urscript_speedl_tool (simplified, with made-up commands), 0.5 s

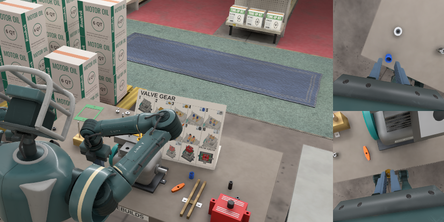R -217 1017 1170, 8 98 20, 92 0 -39, 12. L -583 1105 1342, 0 100 1, 99 0 -14, 34. Base. Camera 1165, 3 54 84, 100 -5 0

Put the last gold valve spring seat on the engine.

right: speedl(in_tool([0.144, 0.049, -0.162, 0.00, 0.00, 0.00]), a=5)
right: rq_move(254)
left: speedl(in_tool([0.000, 0.000, 0.000, 0.00, 0.00, 0.00]), a=5)
left: rq_move(177)
set_base([0.000, 0.000, 0.000])
